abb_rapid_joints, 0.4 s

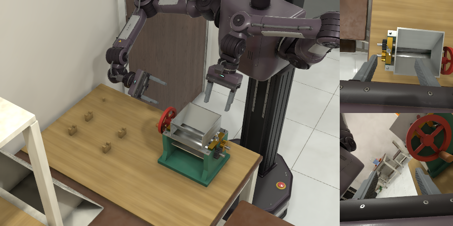R joints 50 70 -72 94 -45 74 -111, 400 -184 167, -21 98 -1, 69 14 -71, 70. L joints 151 33 -116 128 -73 23 11, 422 129 320, 37 8 -93, 21 -98 0, 70. Torso joints 669. Base. Camera 1427 916 1432, -52 -52 -67, -71 70 0
T_ROB_R: MoveAbsJ [49.7,70.4,-72.4,93.7,-45.2,74.1,-110.8], vmax, fine, tool0;
T_ROB_R: g_MoveTo 70.2;
T_ROB_L: MoveAbsJ [150.6,33.2,-116.0,127.9,-72.5,23.2,11.4], vmax, fine, tool0;
T_ROB_L: g_MoveTo 69.7;
Set_torso [669.2];
Set_base [0.0,0.0,0.0];

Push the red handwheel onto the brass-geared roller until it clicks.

Stop;
